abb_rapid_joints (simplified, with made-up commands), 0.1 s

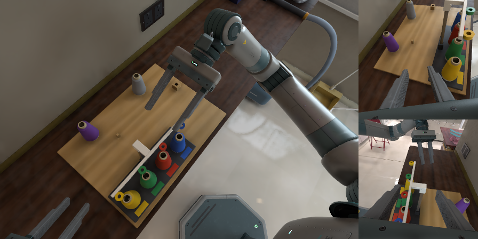R joints 68 31 -36 104 -72 83 -25, 567 -31 318, -8 84 -53, 100 9 -1, 82. L joints 43 58 -18 117 -86 82 -16, 580 284 196, 35 -61 -71, -87 -50 0, 44. Torso joints 687. Base. Camera 408 118 791, 24 -33 -91, -72 -69 6
T_ROB_R: MoveAbsJ [68.0,31.2,-36.2,104.3,-71.7,82.8,-25.3], v10, fine, tool0;
T_ROB_R: g_MoveTo 81.8;
T_ROB_L: MoveAbsJ [42.6,58.1,-18.4,116.8,-86.3,81.8,-16.2], v10, fine, tool0;
T_ROB_L: g_MoveTo 44.2;
Set_torso [686.6];
Set_base [0.0,0.0,0.0];

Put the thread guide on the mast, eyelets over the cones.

Stop;
